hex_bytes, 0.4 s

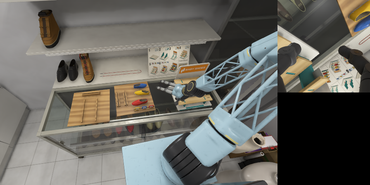R 257 811 587, -26 84 48, -80 -46 37, 74, tips 0 -57 176, 30 125 157, 0 40 178, -30 125 157. Base. Head -12 53. Camera 1870, 0 80 60, 100 0 0

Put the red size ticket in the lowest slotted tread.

94687888F7F284B646A7B8008918008008008008007EF801800800800800800800800800
